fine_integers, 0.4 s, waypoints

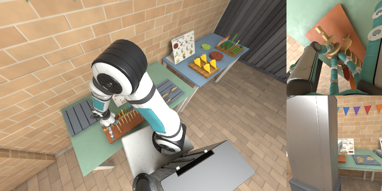R 348 268 145, 3 1 -100, 17 -99 -1, 23, tips 0 -19 147, 111 -36 131, 11 16 147, -12 16 147, -110 -36 132. Base. Camera 6 159 913, 51 -23 -83, -41 -91 0
34820,26825,14478,-31192,-2706,-507,2305,0,-1950,14653,11102,-3630,13059,1141,1570,14662,-1163,1585,14669,-10978,-3567,13201,0,0,0

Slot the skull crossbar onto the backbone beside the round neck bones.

34860,26833,14769,-31192,-2706,-507,2311,0,-2000,14662,11277,-3653,12875,1155,1577,14686,-1163,1604,14667,-11216,-3635,12963,-2,-1,0
